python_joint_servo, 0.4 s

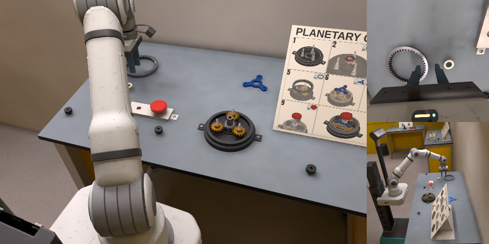R joints -29 44 77 0 59 111, 619 312 56, 0 0 -100, -99 -15 0, 36. Torso joints 453. Camera -187 -273 710, 64 33 -70, 39 -92 -7
arm.servo_j([-0.510, 0.762, 1.347, -0.003, 1.034, 1.930])
arm.gripper.move(0.036)
torso.move(0.453)

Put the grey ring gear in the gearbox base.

arm.servo_j([-0.521, 0.807, 1.323, 0.001, 1.008, 1.940])
